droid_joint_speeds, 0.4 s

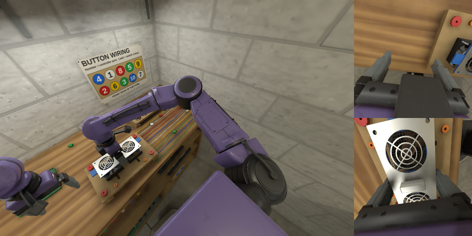R joints 106 15 69 90 -48 -88 -3, 487 1 104, 0 0 -100, -99 -14 0, 87. L joints 130 52 47 118 -48 -85 87, 442 216 135, 0 0 -100, 14 -99 0, 94. Torso joints 773. Base. Camera 113 -51 629, 53 -44 -72, -63 -77 0

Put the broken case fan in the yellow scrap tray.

[0.12, 0.38, -0.07, 0.28, 0.00, -0.01, -0.12, 0.18, -0.03, -0.07, 0.02, -0.03, 0.01, 0.03, 0.02, 0.00, 0.000, 0.000, 0.000, 0.000]
